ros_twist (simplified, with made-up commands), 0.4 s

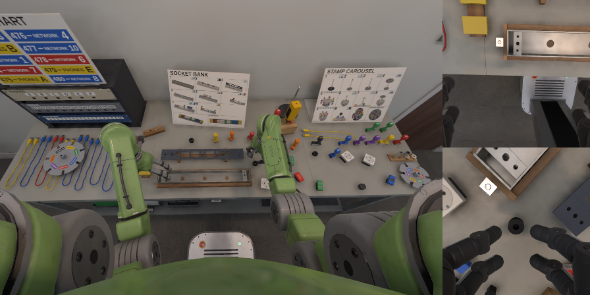R 496 -183 90, -1 0 -100, 71 70 -1, 30, tips 18 -23 146, 18 23 147, -18 23 147, -18 -23 147. L 369 274 216, 0 0 -100, 0 -100 0, 126, tips 18 74 147, 18 -74 147, -18 -74 147, -18 74 147. Base. Camera 98 0 891, 49 -1 -87, -2 -100 0

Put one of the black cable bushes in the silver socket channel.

right_twist: {linear: {x: 0.001, y: 0.001, z: -0.101}, angular: {x: 0.00, y: -0.01, z: 0.03}}
right_gripper: {position: 0.030}
right_thumb: {thumb_x: 0.000, thumb_y: 0.000, thumb_z: 0.000}
right_index: {index_x: 0.000, index_y: 0.000, index_z: 0.000}
right_middle: {middle_x: 0.000, middle_y: 0.000, middle_z: 0.000}
right_ring: {ring_x: 0.000, ring_y: 0.000, ring_z: 0.000}
left_twist: {linear: {x: 0.000, y: -0.001, z: 0.000}, angular: {x: 0.00, y: 0.00, z: 0.00}}
left_gripper: {position: 0.126}
left_thumb: {thumb_x: 0.000, thumb_y: 0.000, thumb_z: 0.000}
left_index: {index_x: 0.000, index_y: 0.000, index_z: 0.000}
left_middle: {middle_x: 0.000, middle_y: 0.000, middle_z: 0.000}
left_ring: {ring_x: 0.000, ring_y: 0.000, ring_z: 0.000}
cmd_vel: {linear: {x: 0.000, y: 0.001}, angular: {z: 0.001}}
